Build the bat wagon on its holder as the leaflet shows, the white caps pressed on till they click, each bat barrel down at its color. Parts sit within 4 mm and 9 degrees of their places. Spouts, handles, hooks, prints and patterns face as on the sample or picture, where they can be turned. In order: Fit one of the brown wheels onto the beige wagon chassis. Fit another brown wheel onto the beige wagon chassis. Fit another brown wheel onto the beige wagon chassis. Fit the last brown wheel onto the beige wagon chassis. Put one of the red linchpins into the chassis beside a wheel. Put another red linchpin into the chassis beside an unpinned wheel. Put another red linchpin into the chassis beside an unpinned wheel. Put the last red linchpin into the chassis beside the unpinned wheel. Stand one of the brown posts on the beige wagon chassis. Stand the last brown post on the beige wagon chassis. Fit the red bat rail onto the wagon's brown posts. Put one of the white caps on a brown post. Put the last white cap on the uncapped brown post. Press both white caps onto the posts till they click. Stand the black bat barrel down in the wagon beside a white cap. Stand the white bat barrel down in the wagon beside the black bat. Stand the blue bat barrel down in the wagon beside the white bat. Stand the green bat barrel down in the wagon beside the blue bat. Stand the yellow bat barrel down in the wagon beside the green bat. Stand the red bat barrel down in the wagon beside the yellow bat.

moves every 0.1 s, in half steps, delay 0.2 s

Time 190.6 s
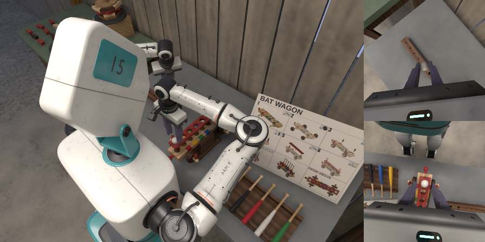C551 R477699391500600500431500572050e537640347 L469701476492594533597500522028e398638449

L590496451501534498500e561488493
L591504447498534499500
L594508446498534499500
L596510447501534498500
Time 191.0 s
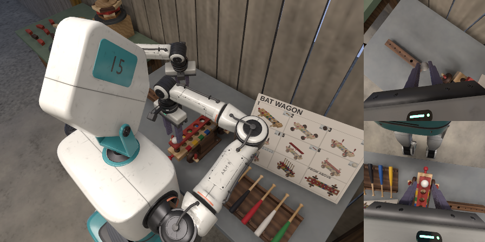C551 R477699391500600500431500572050e537640347 L488698465501594534600501496028e411634448

L596510447501534498500e569500481
L594510446501534498500
L591510447501532498500
L583508452498530499500
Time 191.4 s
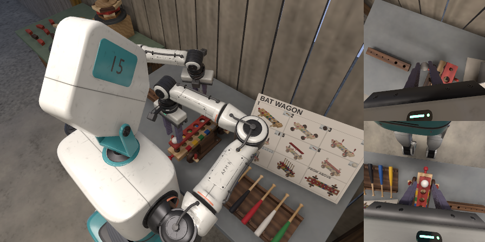C551 R477699391500600500431500572050e537640347 L509700453509594533596501471028e427634445

L571506460498526499500
L548504473501518498500
L528504484501510498500
L514502493
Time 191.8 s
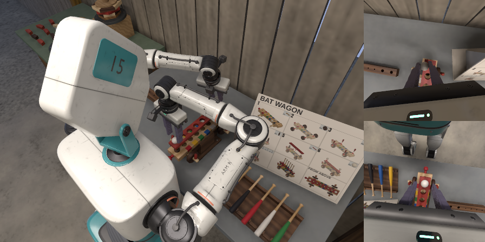C551 R477699391500600500431500572050e537640347 L526702444516594530588501452028e441637439

hold
hold
hold
L500502500
L500506500
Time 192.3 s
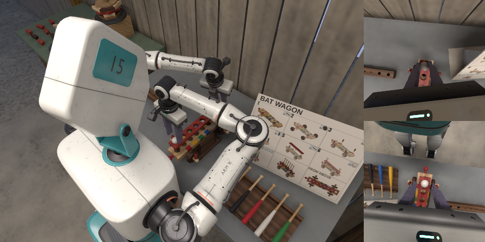C551 R477699391500600500431500572050e537640347 L529703442517594529586500449028e443637438

L500510500e498498499
L500512500
L500514500
L500514500
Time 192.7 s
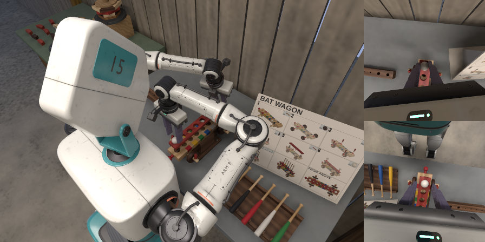C551 R477699391500600500431500572050e537640347 L529704442517594529586500449028e443637438

hold
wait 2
R500500500500500500460 L500502500500500500513
R500500500500500500460
R500500500500500500460
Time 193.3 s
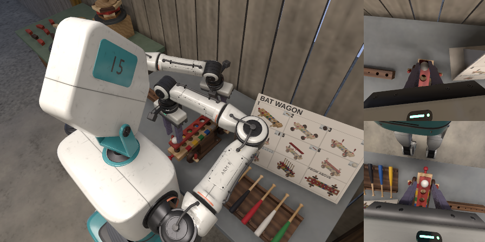C551 R477699391500600500431500572050e537640347 L529706442517594529586500449028e444638438

hold
R500500500500500500469
hold
hold
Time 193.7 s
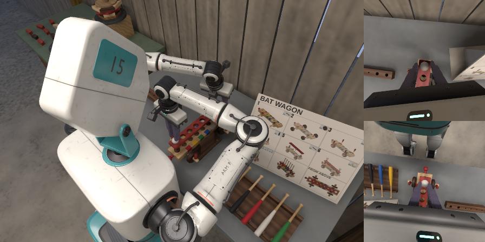C551 R477699391500600500431500572010e537640347 L529706442517594529586500449041e444638438

hold
hold
hold
R500504500 L499496502
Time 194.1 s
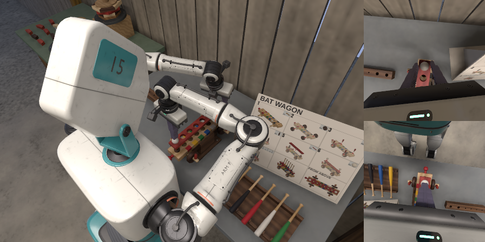C551 R477699391500600500431500572000e537640347 L529706442517594529586500449041e444638438

R498510499 L501490503
R498510499 L503482503
L504472506
R500502500 L504470506
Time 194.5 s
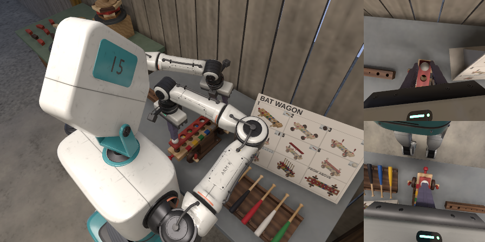C551 R477700391500600500431500572000e538640347 L529705442517594529586500449041e443638438

L502478505
L501488503
hold
hold
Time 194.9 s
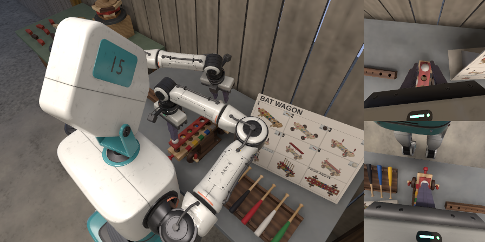C551 R477701391500600500431500572000e538641347 L529700444517594529586500449041e444636437

L500500500500500500460
hold
hold
hold
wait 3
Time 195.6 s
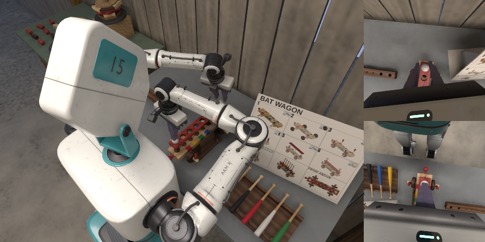C551 R477700391500600500431500572000e538641347 L529699444517594529586500449019e444636437

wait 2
R500504500 L500506500
R500510500 L500512500
R500512500 L500514500
R500516500 L500516500
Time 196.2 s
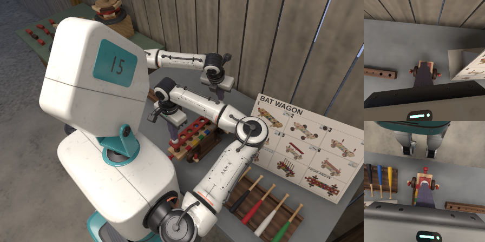C551 R477701391500600500431500572000e538641347 L529700444517594529586500449000e444636437

R500520500 L500522500
R501524498 L499526502
L499526502
hold
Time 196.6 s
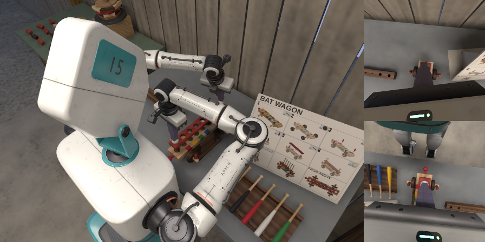C551 R477701391500600501431499572000e538641347 L530700443518594530586499449000e444637437

hold
R502510501 L499510502
R502498501 L499494502
R500486500 L499482502e500484496
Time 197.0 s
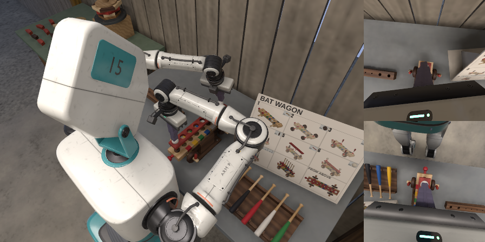C551 R477701391500600501431499572000e538641347 L529701443518594530586499449000e444637437

R501476498500498500529 L497470501500500500540
R512474492 L480464502500500500540
R530482486499500502500 L458466506500500500540
R551504476496500505500 L429478514500500500540
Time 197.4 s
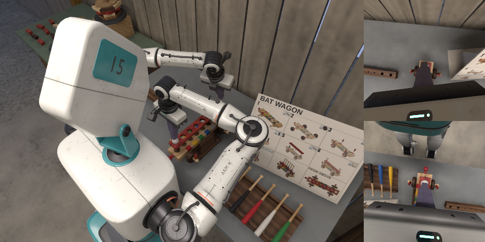C551 R477698391500600500430500572000e537640347 L529696444517594529586500449000e443635437

R570528467493500506500 L406490517500500500540
R580542460493500506500 L395498519500500500540e398494536
R582548459494500504500 L392500520499500502540e395496528
R584548459494500504500e552532428 L390500519
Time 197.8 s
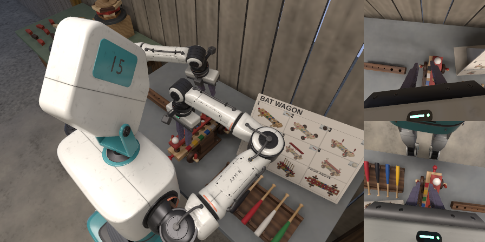C551 R490700385496600498430499572029e546643339 L512692447518594530586499449050e430632443

R584546459493500506500e547532424 L390500519
R584546459493500506500e537528427 L390500519
R584548459494500504500e529528430 L390502519
R584546459494500504500 L388500520e390526493
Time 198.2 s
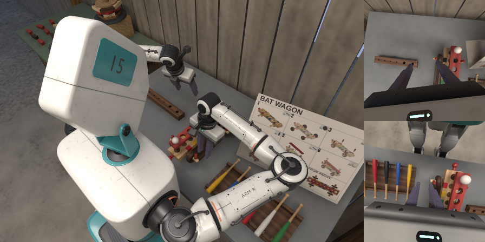C551 R508711376491599493430499572029e558651323 L488692451518594529586499449080e406632448

R584544459494500504500 L392498520e391526487
R584548459494500504500 L402500517e406528480
R584548459493500506500 L416504515e419530477
R584546459493500506500 L440500509
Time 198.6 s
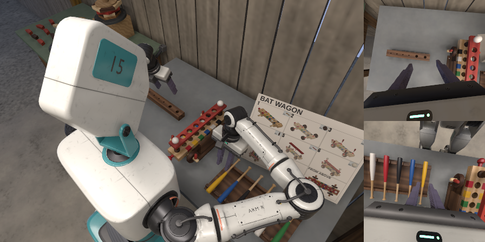C551 R526721366488599489430499572029e564656307 L465692455518594529586499449080e382638447

R582546460494500504500 L463500506
R576540464495500502500 L483500504
R564534471495500502500
R543524479
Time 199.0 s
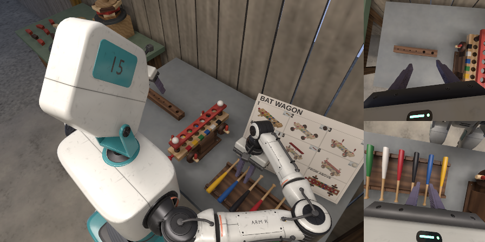C551 R545731358483597485430499572029e566661295 L453692457518594529586500449080e368644443

R525516487
R511506494500500500500
hold
R502500501
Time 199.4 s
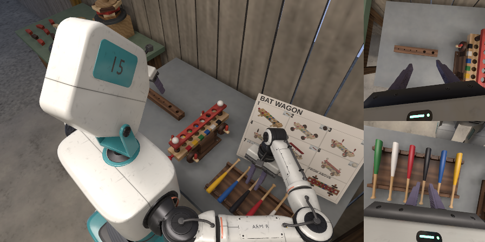C551 R553736353482597483430500572029e566663290 L453692457517594529586500449080e368644442

hold
R500502500
R500508500
R500516500
R499524502
